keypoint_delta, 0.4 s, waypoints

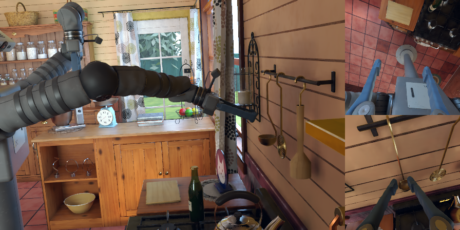R 241 220 1143, 91 40 -6, -8 3 -100, 30. L -363 94 1341, 0 100 0, 16 0 -99, 124. Camera 1382, -1 18 98, 100 7 0

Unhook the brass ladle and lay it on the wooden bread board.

R551516496507484500507484500 L500500500
